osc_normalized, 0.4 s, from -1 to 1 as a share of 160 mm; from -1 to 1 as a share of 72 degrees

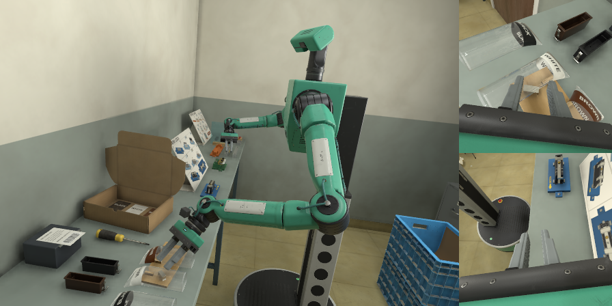R 443 -406 163, -15 73 -67, 98 20 -1, 19. L 489 594 60, 51 57 -64, 75 -66 1, 38. Base. Camera 243 1293 623, 11 -96 -27, -99 -14 9

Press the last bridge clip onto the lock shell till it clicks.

[0.000, 0.000, 0.000, 0.000, 0.000, 0.000, 0.66, 0.006, 0.019, -0.039, 0.001, 0.002, 0.005, 0.32, 0.000, 0.000, 0.000]
